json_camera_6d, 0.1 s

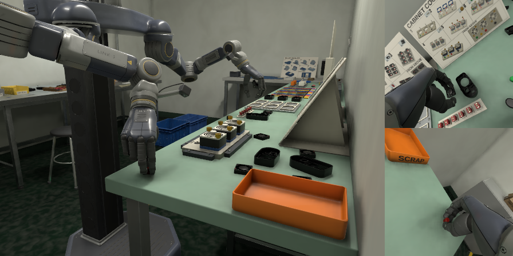R -102 92 629, 0 97 26, 4 26 -97, 6, tips 15 37 125, 24 58 126, 6 57 125, -10 40 63, -22 40 57. L 274 -149 1209, 0 96 26, -88 -13 45, 24, tips 15 -27 124, 23 -66 125, 6 -67 126, -10 -40 66, -22 -39 59. Base. Camera 267, 0 -97 -26
{"right": {"position": [-0.102, 0.092, 0.629], "rotation": [0.999, -0.006, 0.035, 0.036, 0.258, -0.965], "gripper": 0.006, "thumb": [0.015, 0.037, 0.125], "index": [0.024, 0.058, 0.126], "middle": [0.006, 0.057, 0.125], "ring": [-0.010, 0.040, 0.063], "little": [-0.022, 0.040, 0.057]}, "left": {"position": [0.274, -0.149, 1.209], "rotation": [-0.472, 0.231, -0.851, -0.882, -0.126, 0.455], "gripper": 0.024, "thumb": [0.015, -0.027, 0.124], "index": [0.023, -0.066, 0.125], "middle": [0.006, -0.067, 0.126], "ring": [-0.010, -0.040, 0.066], "little": [-0.022, -0.039, 0.059]}, "base": [0.000, 0.000, 0.000]}

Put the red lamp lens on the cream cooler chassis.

{"right": {"position": [-0.102, 0.092, 0.630], "rotation": [0.999, -0.006, 0.035, 0.036, 0.258, -0.965], "gripper": 0.000, "thumb": [0.016, 0.044, 0.123], "index": [0.023, 0.055, 0.125], "middle": [0.006, 0.054, 0.124], "ring": [-0.010, 0.040, 0.061], "little": [-0.021, 0.040, 0.055]}, "left": {"position": [0.274, -0.149, 1.209], "rotation": [-0.472, 0.230, -0.851, -0.882, -0.126, 0.455], "gripper": 0.024, "thumb": [0.016, -0.028, 0.124], "index": [0.023, -0.066, 0.125], "middle": [0.006, -0.067, 0.126], "ring": [-0.010, -0.040, 0.065], "little": [-0.021, -0.039, 0.059]}, "base": [0.000, 0.000, 0.000]}
